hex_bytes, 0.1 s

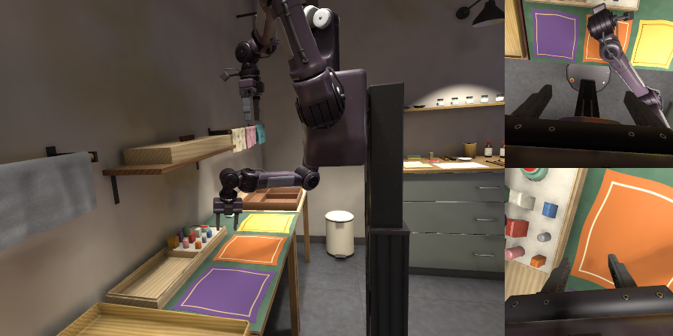R -133 414 1086, -15 97 17, 98 12 15, 57. L 2 -7 994, 0 100 0, 27 0 96, 110. Base. Camera 519, -1 17 99, 100 7 0

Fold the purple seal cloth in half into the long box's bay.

7898477E87B97BC8B17AC7FF7FB800800800800000800800800
